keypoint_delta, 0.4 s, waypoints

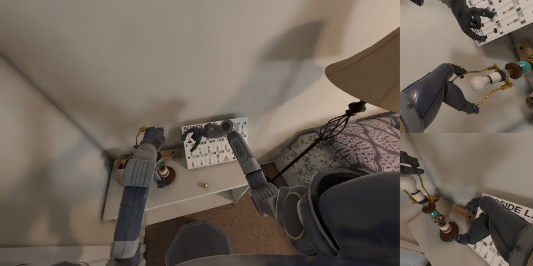R -62 576 401, -59 71 -39, -55 0 84, 70, tips 16 4 125, 24 89 126, 7 89 126, -10 41 66, -22 39 59. L -218 443 333, -69 48 54, -63 -3 -78, 90, tips 15 6 124, 23 -103 125, 6 -95 126, -11 -43 56, -22 -42 51. Base. Camera 842, 0 77 64, 100 0 0

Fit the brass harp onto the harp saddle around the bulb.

R500500500498500504503500496t500499500i500500500r500500500l500500500 L500501499509501511490500488t500489502i499509503m500502500r500500500l501501501 B500500500
